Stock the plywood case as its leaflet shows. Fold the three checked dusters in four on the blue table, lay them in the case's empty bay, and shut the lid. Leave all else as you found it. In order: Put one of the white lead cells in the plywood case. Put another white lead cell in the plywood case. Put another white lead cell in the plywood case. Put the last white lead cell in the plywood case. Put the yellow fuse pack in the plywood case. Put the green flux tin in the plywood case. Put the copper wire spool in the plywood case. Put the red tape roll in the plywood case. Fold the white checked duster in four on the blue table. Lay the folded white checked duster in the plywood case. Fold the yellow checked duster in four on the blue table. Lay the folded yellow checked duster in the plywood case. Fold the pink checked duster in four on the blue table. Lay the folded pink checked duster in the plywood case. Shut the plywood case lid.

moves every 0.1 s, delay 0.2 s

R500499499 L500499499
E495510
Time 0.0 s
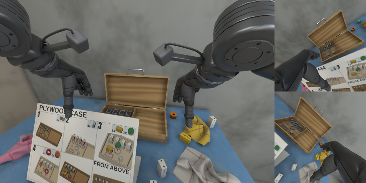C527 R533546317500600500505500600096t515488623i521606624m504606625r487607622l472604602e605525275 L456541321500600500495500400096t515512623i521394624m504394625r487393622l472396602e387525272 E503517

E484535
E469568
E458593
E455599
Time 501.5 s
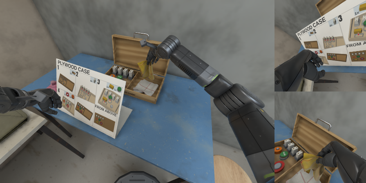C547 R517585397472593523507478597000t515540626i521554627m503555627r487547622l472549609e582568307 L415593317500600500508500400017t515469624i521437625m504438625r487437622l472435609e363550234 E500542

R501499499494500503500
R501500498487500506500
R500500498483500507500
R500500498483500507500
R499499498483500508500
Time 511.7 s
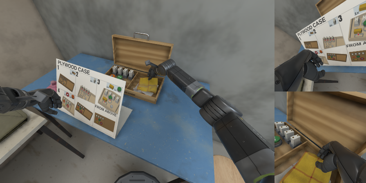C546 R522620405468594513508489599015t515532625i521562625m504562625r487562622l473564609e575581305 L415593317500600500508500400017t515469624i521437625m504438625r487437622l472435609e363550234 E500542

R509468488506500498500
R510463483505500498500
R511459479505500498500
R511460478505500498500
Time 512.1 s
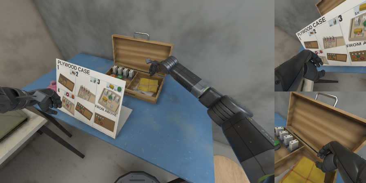C547 R525610403471593522507479598015t515532625i521562625m504562625r487562622l473564609e582579303 L415593317500600500508500400017t515469624i521437625m504438625r487437622l472435609e363550234 E500542

R507473485
hold
R501498499
hold
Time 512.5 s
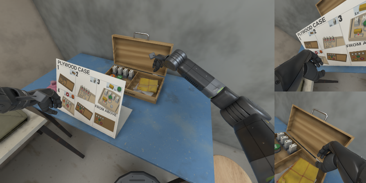C546 R528596396474592528507473596015t515532625i521562625m504562625r487562622l473564609e590577301 L415593317500600500508500400017t515469624i521437625m504438625r487437622l472435609e363550234 E500542

hold
hold
R491515494503500499500e499508497
R481531490507500497500e495519495
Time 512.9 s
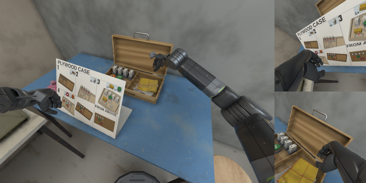C547 R528596396474593528507473596015t515532625i521562625m504562625r487562622l473564609e590577301 L415593317500600500508500400017t515469624i521437625m504438625r487437622l472435609e363550234 E500542

R475541487508500496500
R476536489508500497500
R480532490506500498500 L501498499
R484528491504500499500
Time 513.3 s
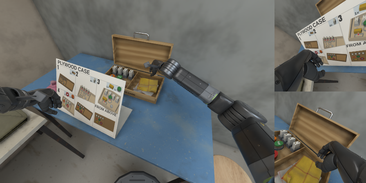C547 R522605393477591534506466594015t515532625i521562625m504562625r487562622l473564609e589583299 L415593317500600500508500400017t515469624i521437625m504438625r487437622l472435609e363550234 E500542

R487522492
R489518494
R490514494
R492511494
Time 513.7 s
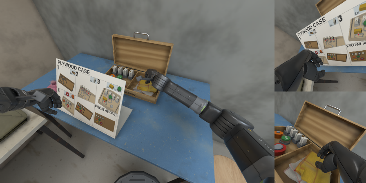C547 R515617390479589539505461592015t515532625i521562625m504562625r487562622l473564609e584591297 L415593317500600500508500400017t515469624i521437625m504438625r487437622l472435609e363550234 E500542

R491507494
R491503495
R491501495e495500501
R492499495
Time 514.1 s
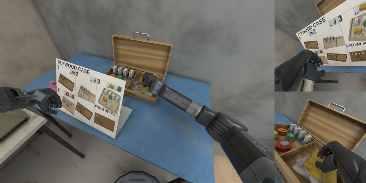C547 R511622388479590539505461592015t515532625i521562625m504562625r487562622l473564609e581594296 L415593317500600500508500400017t515469624i521437625m504438625r487437622l472435609e363550234 E500542

R492498494
R491498494
R491499494
R491499495
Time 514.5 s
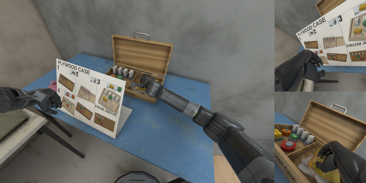C546 R508623387479589539505461592015t515532625i521562625m504562625r487562622l473564609e579595296 L415593317500600500508500400017t515469624i521437625m504438625r487437622l472435609e363550235 E500542

R491500495
R491499495
R492497495
R494495496
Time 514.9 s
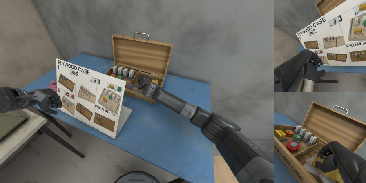C546 R504623385479589539505461592015t515532625i521562625m504562625r487562622l473564609e577596296 L415593317500600500508500400017t515469624i521437625m504438625r487437622l472435609e363550235 E500542

R497491496
R499487496
R503482495
R508480493e511491502
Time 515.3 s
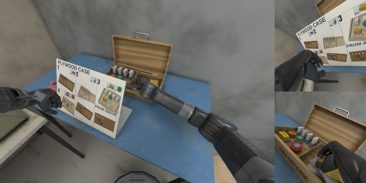C546 R501621383479590539505461592015t515532625i521562625m504562625r487562622l473564609e575596297 L415593317500600500508500400017t515469624i521437625m504438625r487437622l472435609e363550235 E500542

R516476489502500499500
R523476485503500499500
R529475481504500498500
R533474478504500498500
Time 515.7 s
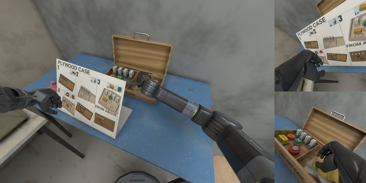C546 R503614381479589540505460592015t515532625i521562625m504562625r487562622l473564609e580593297 L415593317500600500508500400017t515469624i521437625m504438625r487437622l472435609e363550235 E500542

R534473476504500498500
R533475477503499499500e535489487
R522483484502499499500
R510493494
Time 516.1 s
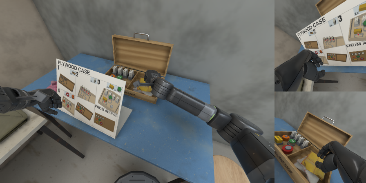C546 R515604373482587545504455589015t515532625i521562625m504562625r487562622l473564609e592591292 L415593317500600500508500400017t515469624i521437625m504438625r487437622l472435609e363550235 E500542

hold
hold
hold
R501499499
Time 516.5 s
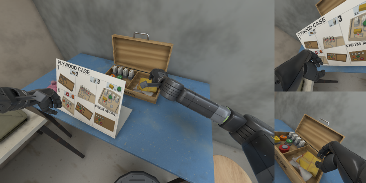C546 R521599369482587547503453588015t515532625i521562625m504562625r487562622l473564609e598589290 L415593317500600500508500400017t515469624i521437625m504438625r487437622l472435609e363550235 E500542

R503498496
R513495484502498499500
R524491470503495499500
R532488461504494498500
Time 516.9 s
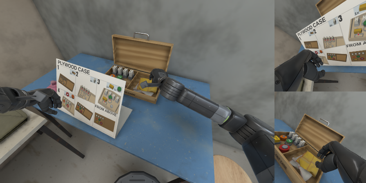C546 R521599368482587547503453588015t515532625i521562625m504562625r487562622l473564609e599589290 L415593317500600500508500400017t515469624i521437625m504438625r487437622l472435609e363550234 E500542

R533487459504493498500
R532488459505493498500e544480460
R532489459505493498500
R532490460504493498500
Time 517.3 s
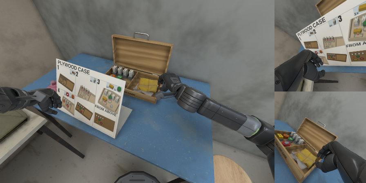C546 R533595354480584550494448585015t515532625i521562625m504562625r487562622l473564609e612586279 L415593317500600500508500400017t515469624i521437625m504438625r487437622l472435609e363550235 E500542

R532489460504493498500
R531490461503494498500
R523493471502496499500
R512496486501498499500
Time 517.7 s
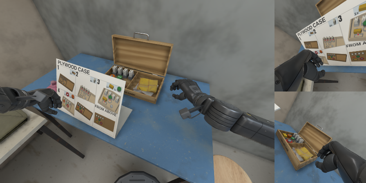C546 R545591338478581554485443581015t515532625i521562625m504562625r487562622l473564609e629575260 L415593317500600500508500400017t515469624i521437625m504438625r487437622l472435609e363550235 E500542

hold
hold
hold
hold
